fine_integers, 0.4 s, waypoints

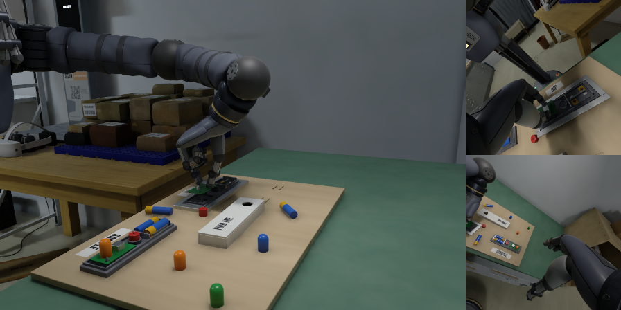R 446 -63 297, 0 0 -100, 100 0 0, 96, tips 15 -12 123, 21 106 124, 4 106 125, -13 107 122, -28 104 102. L 538 254 55, 0 0 -100, 99 13 0, 2, tips 15 -35 124, 16 -60 125, 7 -45 63, -10 -43 56, -22 -42 51. Camera 999 -323 286, -55 80 -24, 83 56 -3
44599,-6322,29716,-22218,-22205,6,9600,1494,-1203,12307,2112,10564,12424,394,10632,12533,-1255,10667,12163,-2815,10435,10223,53846,25361,5477,-20727,-23570,-26,211,1498,-3536,12411,1563,-5979,12492,660,-4514,6256,-995,-4310,5592,-2185,-4195,5112

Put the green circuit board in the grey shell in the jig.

44591,-6319,29712,-22223,-22199,1,9600,1492,-1200,12307,2113,10562,12425,393,10631,12533,-1256,10666,12164,-2816,10434,10224,53970,25430,4067,-20656,-23910,-300,13,1597,-4435,12124,1654,-5152,12287,655,-4515,6246,-1009,-4252,5610,-2148,-4196,5113
